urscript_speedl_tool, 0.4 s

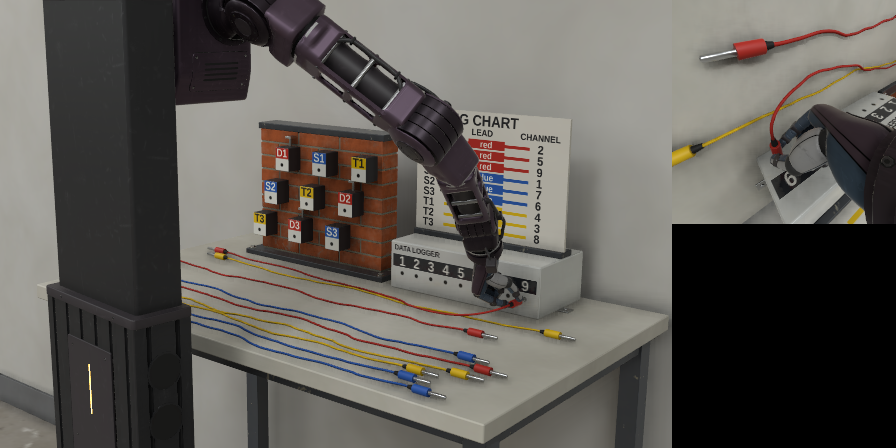R 322 522 1714, 80 57 20, -58 65 49, 3, tips 12 27 104, 14 49 105, 6 37 55, -9 35 49, -18 34 44. Base. Camera 561, 0 22 98, 100 0 0

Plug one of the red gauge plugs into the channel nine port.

speedl(in_tool([-0.017, -0.001, 0.015, 0.00, 0.00, 0.00]), a=5)
rq_move(255)
set_thumb([0.000, 0.000, 0.000])
set_index([0.000, 0.000, 0.000])
set_middle([0.000, 0.003, -0.004])
set_ring([0.001, 0.002, -0.003])
set_little([-0.001, 0.003, -0.002])
set_base([0.000, 0.000, 0.000])
